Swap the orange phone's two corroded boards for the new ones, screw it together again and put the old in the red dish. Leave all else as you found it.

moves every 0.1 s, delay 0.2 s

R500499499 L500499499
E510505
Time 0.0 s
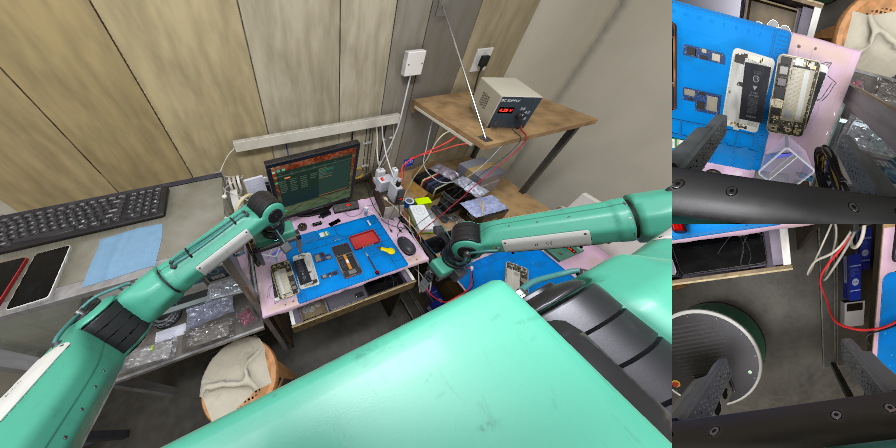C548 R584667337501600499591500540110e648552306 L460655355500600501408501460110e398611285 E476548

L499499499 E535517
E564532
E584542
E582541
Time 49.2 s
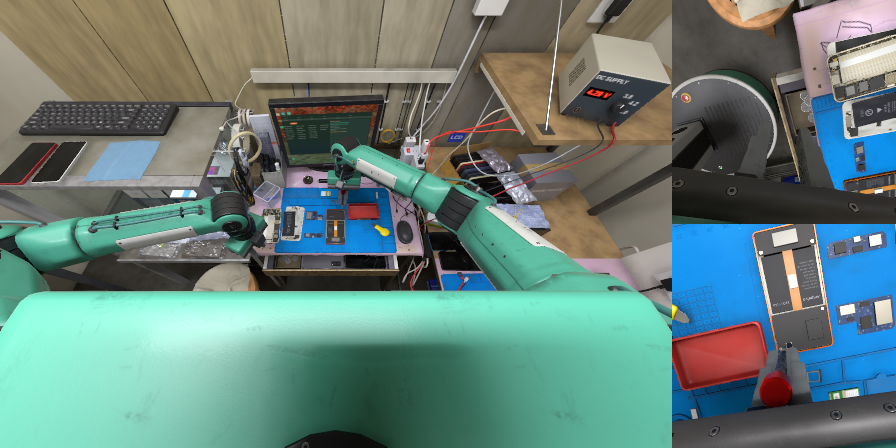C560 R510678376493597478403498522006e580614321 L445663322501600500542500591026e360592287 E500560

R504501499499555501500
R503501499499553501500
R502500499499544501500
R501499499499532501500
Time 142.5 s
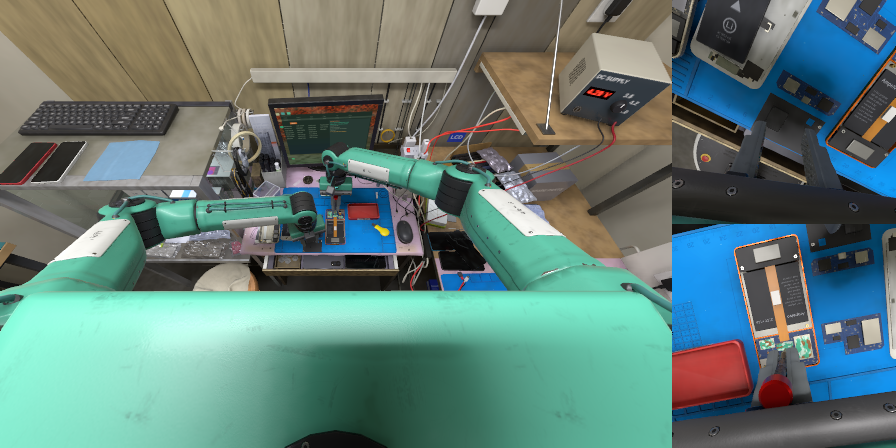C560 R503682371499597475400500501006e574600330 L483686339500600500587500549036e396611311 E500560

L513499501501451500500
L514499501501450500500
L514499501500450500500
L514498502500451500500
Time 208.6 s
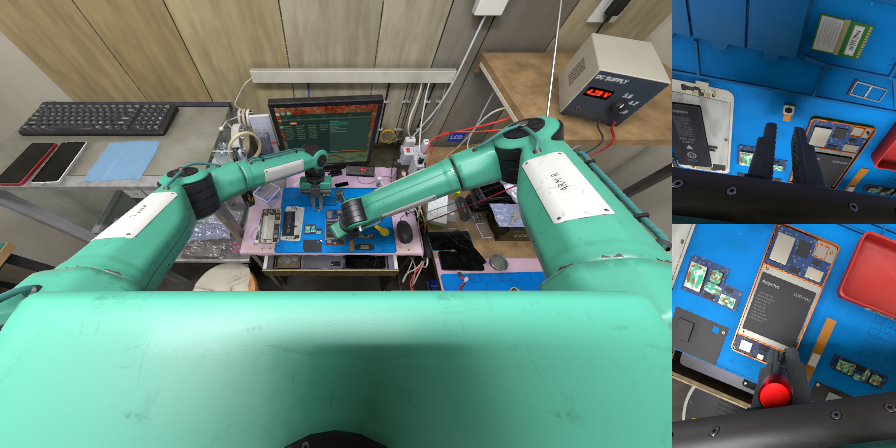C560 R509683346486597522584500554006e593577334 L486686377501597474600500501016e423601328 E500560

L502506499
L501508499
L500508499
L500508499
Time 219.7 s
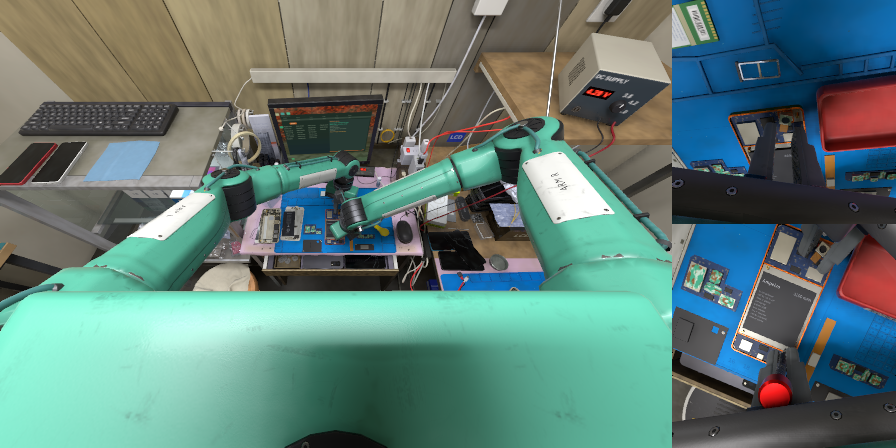C560 R509683346486596522584500554006e593577334 L507690373492597478594501466016e444603329 E500560

Le503498500
hold
hold
hold
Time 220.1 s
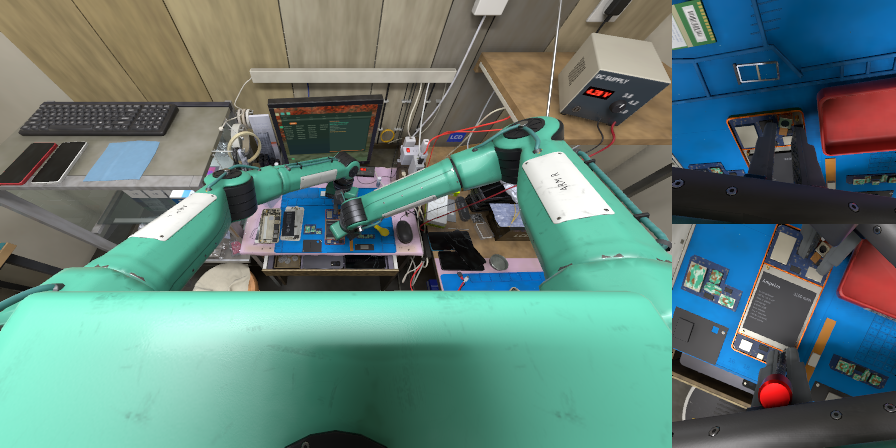C560 R509683346486596522584500554006e593577334 L507690373492597478594501466016e445603329 E500560

L499499499500500500493
hold
hold
L500499499500500500496
hold
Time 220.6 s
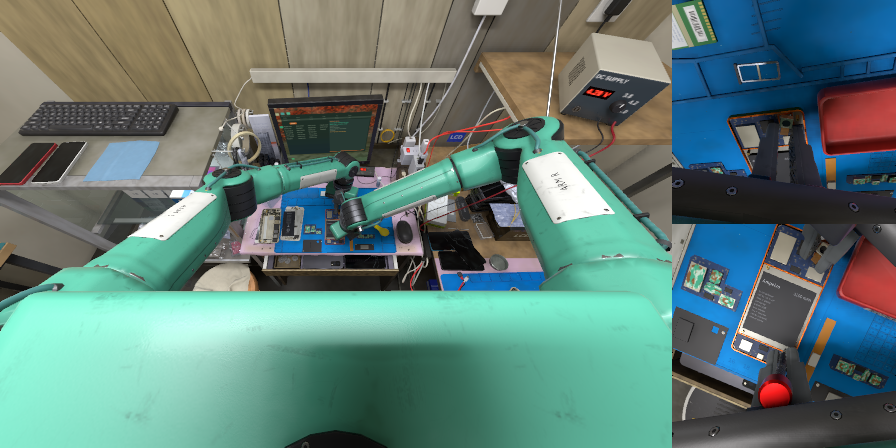C560 R509683346486596522584500554006e593577334 L507690373491597478594501466011e444603329 E500560

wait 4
L500498499
L500498499500498499500
L500498499500494499500
L500499499499490499500
L500499499498486499500
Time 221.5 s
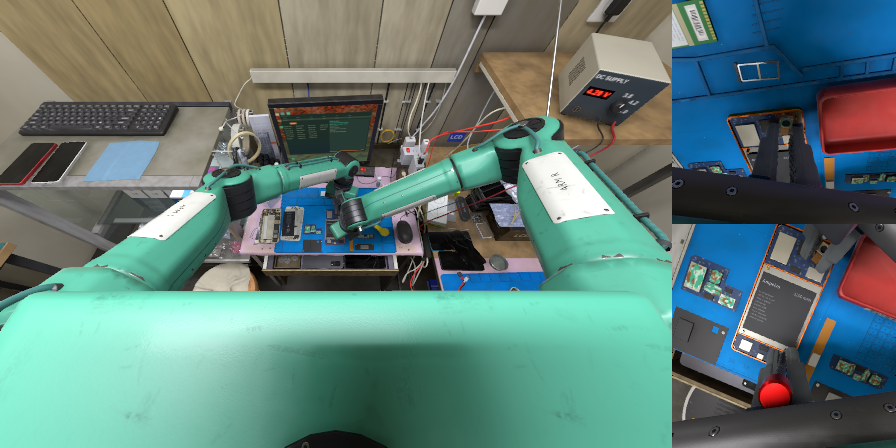C560 R509683346486596522584500554006e593577334 L507690373493597478595500469011e444603329 E500560

L500499499498484499500
L500499498498485499500
L501499498498487499500
L501499499499490499500
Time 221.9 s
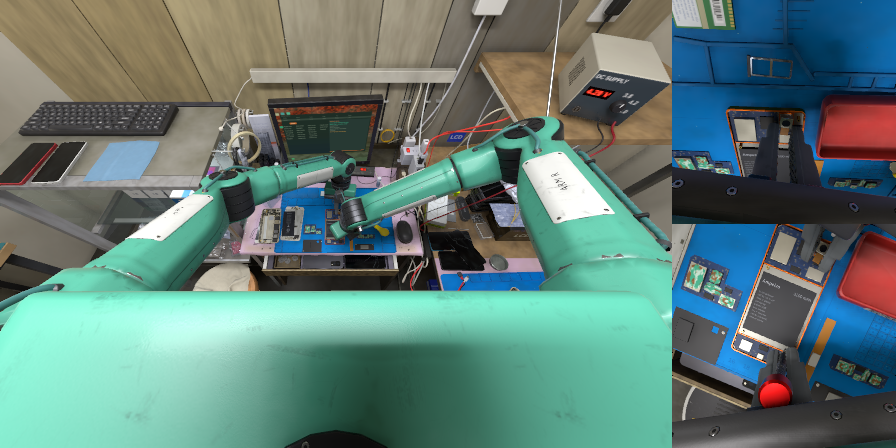C560 R509683346486596522584500554006e593577334 L508690373500597474600498490011e442604328 E500560

L500499499500494499500
hold
L499499499500499500500
hold
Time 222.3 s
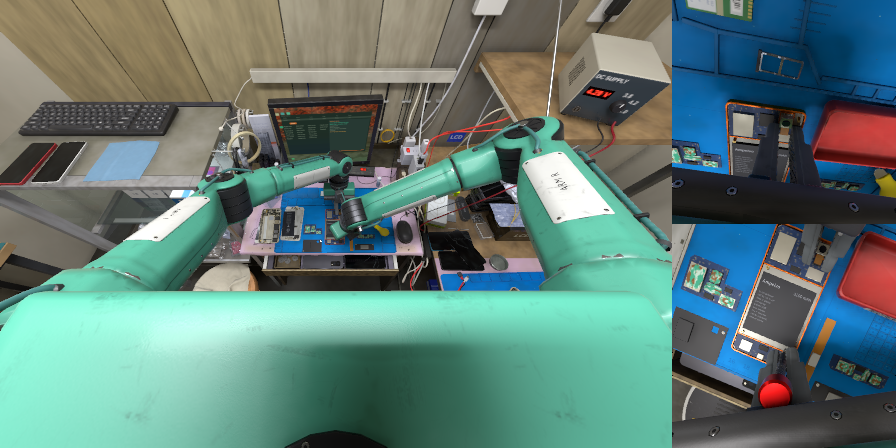C560 R509683346486597522584500554006e593577334 L508690373504596473600496500011e441605328 E500560

hold
L500499499498502500500
L500500499497503501500
hold
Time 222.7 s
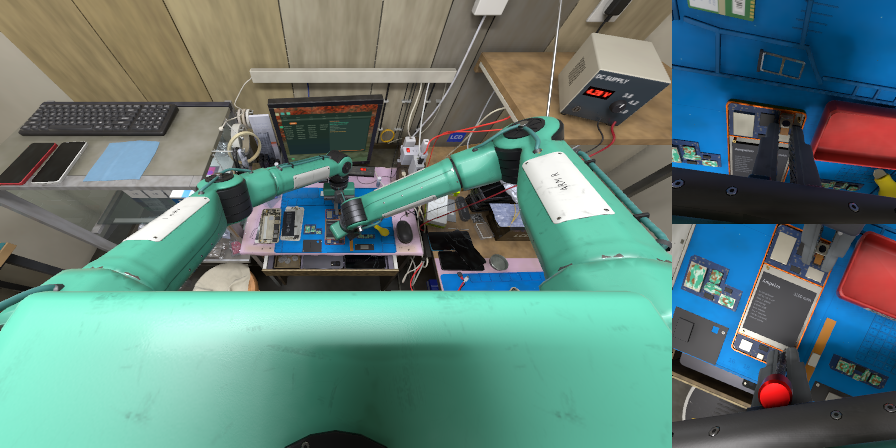C560 R509683346486597522584500554006e593577334 L508690373503596472600497500011e442605328 E500560

L500501499
hold
L499501499
hold
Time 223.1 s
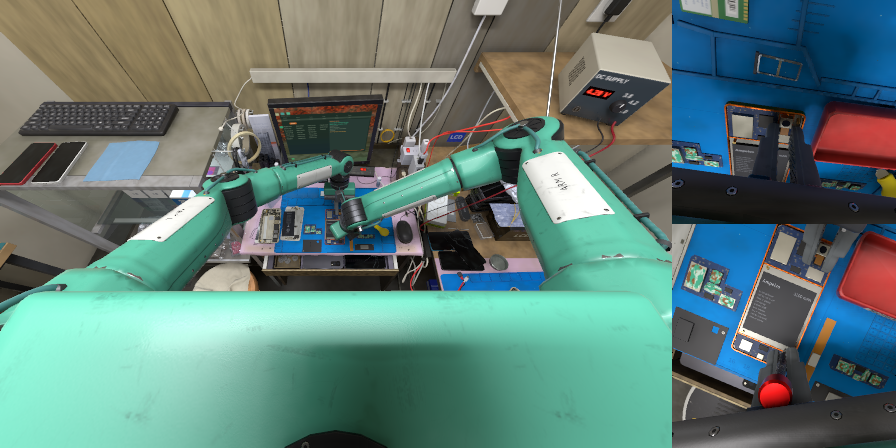C560 R509683346486596522584500554006e593577334 L508690373502596471600497498011e444605328 E500560

hold
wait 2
R500499499 L499499499500500498500
R500494499 L499499499501500497500
R500485500500501500500
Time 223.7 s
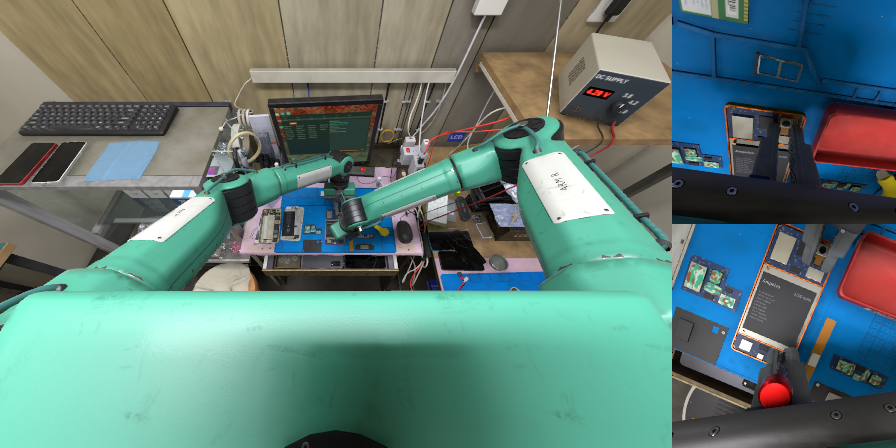C560 R509683346486596522584500554006e593577334 L508690373502596471600497498011e443605328 E500560

R505477501 L499499499500500499510
R522476505500502500500 L500499498500500500505
R540479510500503500500 L500498498
R552484513500504500500 L501495499
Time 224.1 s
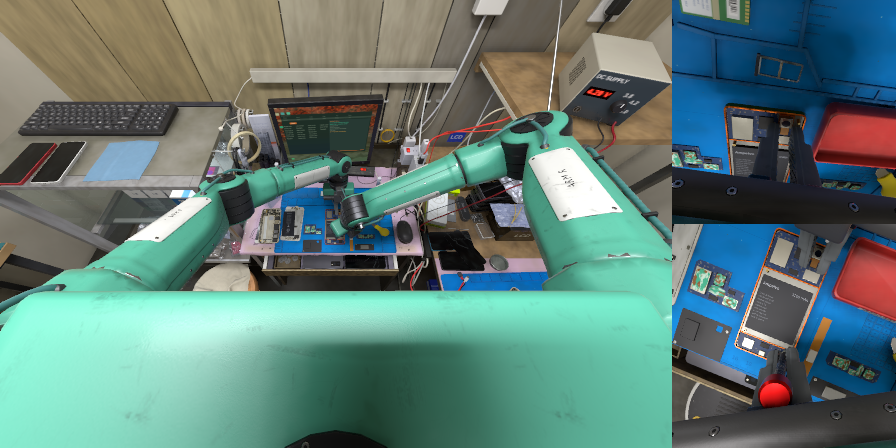C560 R511677346486597522585500553006e598571334 L508690373505596471600495499019e442605327 E500560

R557487514500505500500e543478482 L500490499500499500500
R559488515500505500500e549489474 L500486496501492500500
R557487515500505500500e549494470 L500485493502482500500e478496502
R560488515500505499500 L499489489502468501500e469500498
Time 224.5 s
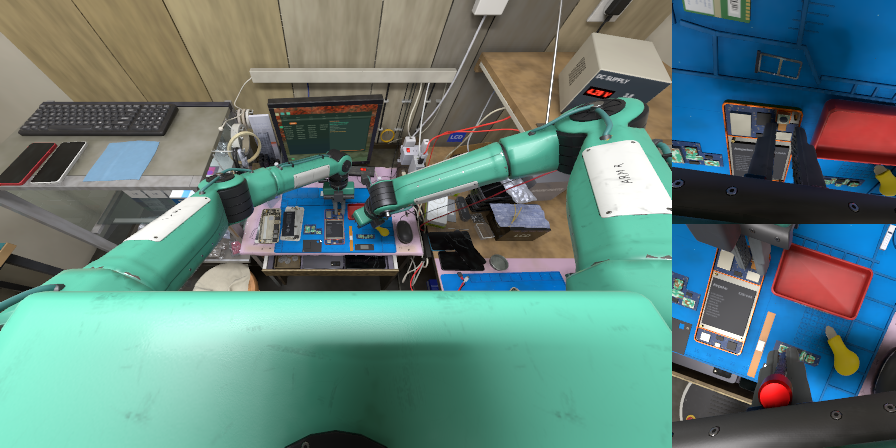C560 R533670352487597523588500548006e617563325 L508688373504596471600495500016e439605328 E500560

R557487515501504499500e539492469 L499493486502457501500e466506493
R553488514501504500500e536500467 L498497484502451502500
R547489511500504500500 L499497485502450502500
R537492509500503500500 L501499485502450503500
